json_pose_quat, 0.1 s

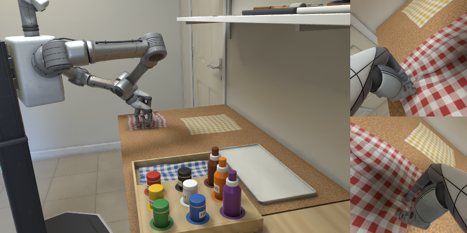R 514 -77 17, -7 3 -100, 90 -42 -8, 11, tips 15 31 134, 16 69 135, 7 47 81, -10 44 72. L 619 95 24, -2 1 -100, -91 42 2, 0, tips 18 -47 134, 17 -60 137, 7 -48 68, -11 -47 60. Base. Camera -192 -1450 568, 52 79 -32, 82 -56 -4
{"right": {"position": [0.514, -0.077, 0.017], "rotation": [0.032, -0.842, -0.538, 0.021], "gripper": 0.011, "thumb": [0.015, 0.031, 0.134], "index": [0.016, 0.069, 0.135], "middle": [0.007, 0.047, 0.081], "ring": [-0.010, 0.044, 0.072]}, "left": {"position": [0.619, 0.095, 0.024], "rotation": [0.003, 0.536, -0.844, -0.010], "gripper": 0.000, "thumb": [0.018, -0.047, 0.134], "index": [0.017, -0.060, 0.137], "middle": [0.007, -0.048, 0.068], "ring": [-0.011, -0.047, 0.060]}, "base": [0.000, 0.000, 0.000]}

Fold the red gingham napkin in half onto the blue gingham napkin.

{"right": {"position": [0.510, -0.075, 0.021], "rotation": [0.036, -0.842, -0.538, 0.026], "gripper": 0.023, "thumb": [0.015, 0.028, 0.134], "index": [0.014, 0.090, 0.136]}, "left": {"position": [0.620, 0.095, 0.024], "thumb": [0.022, -0.080, 0.118], "index": [0.025, -0.024, 0.118], "ring": [-0.011, -0.046, 0.061]}}
